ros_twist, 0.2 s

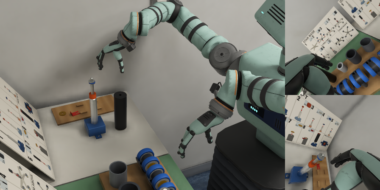R 445 -432 282, 2 2 -100, 68 -73 0, 69, tips 13 -2 105, 18 79 107, 3 81 105. L 404 20 256, 0 0 -100, -100 0 0, 81, tips 13 10 103, 18 -89 104, 3 -89 105. Base. Camera 877 517 873, -42 -71 -56, -87 50 3

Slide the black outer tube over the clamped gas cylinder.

right_twist: {linear: {x: -0.103, y: 0.030, z: -0.158}, angular: {x: -0.09, y: 0.02, z: -0.20}}
right_gripper: {position: 0.066}
right_thumb: {thumb_x: 0.001, thumb_y: 0.017, thumb_z: 0.001}
right_index: {index_x: 0.001, index_y: -0.014, index_z: -0.001}
right_middle: {middle_x: 0.000, middle_y: -0.009, middle_z: 0.000}
left_twist: {linear: {x: 0.000, y: 0.000, z: 0.000}, angular: {x: 0.00, y: 0.00, z: 0.00}}
left_gripper: {position: 0.081}
left_thumb: {thumb_x: 0.000, thumb_y: 0.000, thumb_z: 0.000}
left_index: {index_x: 0.000, index_y: 0.000, index_z: 0.000}
left_middle: {middle_x: 0.000, middle_y: 0.000, middle_z: 0.000}
cmd_vel: {linear: {x: 0.000, y: 0.000}, angular: {z: 0.00}}
